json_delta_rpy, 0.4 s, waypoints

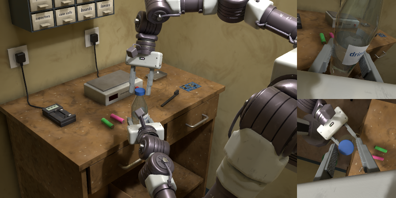R 591 31 199, -19 35 -92, 88 47 0, 46. L 611 15 87, 83 -54 -14, -55 -84 0, 54. Camera -123 754 721, 60 -65 -47, -72 -69 3

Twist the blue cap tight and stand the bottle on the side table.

{"right": {"position": {"x": 0.0, "y": -2.2, "z": -0.3}, "rotation": {"roll": -12.9, "pitch": -6.6, "yaw": 0.8}}, "left": {"position": {"x": -0.2, "y": 0.2, "z": 0.4}, "grip": 0.47}}
